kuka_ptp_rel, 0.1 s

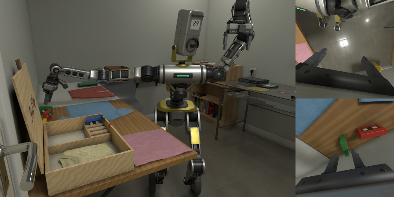R joints 131 99 -103 46 -123 87 -154, 183 -831 84, 4 -34 -94, 99 13 0, 40. L joints 13 142 34 97 -24 115 -145, 223 258 408, 0 0 -100, 0 100 0, 110. Torso joints 265. Base. Camera 1303 -195 423, -96 -2 -27, -2 100 1

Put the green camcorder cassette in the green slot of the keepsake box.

R: PTP_REL {A1 -0.49, A2 -0.44, A3 -1.69, A4 -1.55, A5 1.76, A6 -1.73, A7 -0.48}
R: GRIP(38.6)
